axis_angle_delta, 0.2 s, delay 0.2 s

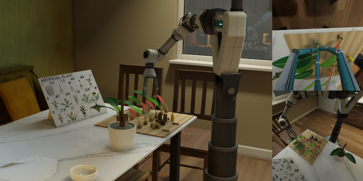R 258 -699 82, 6 26 -96, -40 89 22, 4, tips 0 -7 199, 8 5 199, -7 5 199. Base. Camera 656 1736 698, -13 -97 -22, -99 13 1

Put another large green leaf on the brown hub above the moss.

position: 0.2 -0.4 1.2; gripper: 0.1; thumb: 0.0 1.1 -0.4; index: -1.5 -1.0 -0.7; middle: 1.4 -0.8 -0.6
base: 0.0 0.0 0.0
